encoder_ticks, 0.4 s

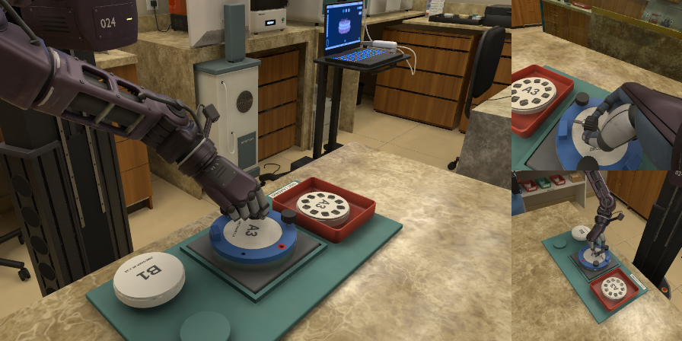R joints 77 56 -119 115 8 -45 133, 481 -166 74, 15 43 -89, 94 -34 0, 11, tips 13 23 104, 13 55 105, 5 38 53, -8 35 48, -18 34 44. Torso joints 781. Base. Camera 699 -678 427, -34 82 -45, 92 39 0
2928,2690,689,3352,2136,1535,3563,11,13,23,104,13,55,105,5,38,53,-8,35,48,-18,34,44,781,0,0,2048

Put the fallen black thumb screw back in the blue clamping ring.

2959,2691,677,3365,2172,1522,3523,0,14,32,102,14,47,103,5,38,53,-8,35,48,-18,34,44,781,0,0,2048
